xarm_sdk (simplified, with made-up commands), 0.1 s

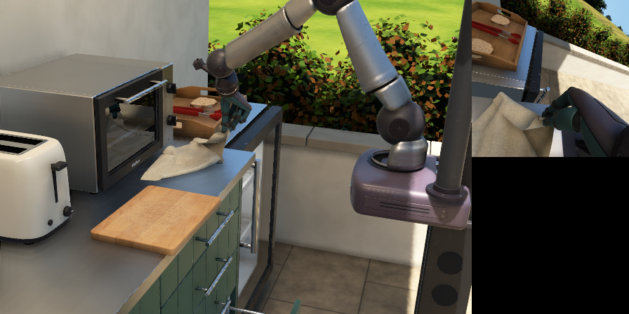R 554 -139 997, 21 3 -98, -38 -92 -11, 0, tips 15 41 126, 25 52 126, 6 50 127, -10 43 56, -22 41 51. Camera 30 1467 1535, 27 -90 -35, -95 -30 3
arm.set_servo_cartesian([553.8, -138.6, 997.3, -173.6, -10.4, -23.9])
arm.set_gripper_position(0)
arm.move_thumb(15.4, 40.6, 126.2)
arm.move_index(24.6, 51.7, 126.2)
arm.move_middle(6.1, 49.9, 126.6)
arm.move_ring(-10.0, 42.6, 55.9)
arm.move_little(-21.7, 41.4, 51.1)

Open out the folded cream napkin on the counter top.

arm.set_servo_cartesian([531.8, -158.8, 981.7, -169.4, -6.3, -35.5])
arm.move_thumb(16.1, 57.2, 121.1)
arm.move_index(21.8, 42.7, 123.2)
arm.move_middle(5.5, 42.4, 122.8)
arm.move_ring(-10.5, 42.2, 56.4)
arm.move_little(-21.3, 41.6, 51.7)
